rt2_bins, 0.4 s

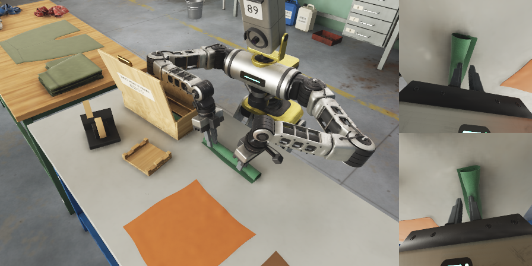R 383 25 41, 3 26 -96, -99 11 0, 16. L 402 177 41, -4 -26 -96, 99 -12 -1, 16. Base. Camera 1009 524 780, -56 -51 -66, -67 74 0

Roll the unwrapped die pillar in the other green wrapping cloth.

0 128 128 128 128 128 128 218 122 129 137 128 128 128 217 128 128 128
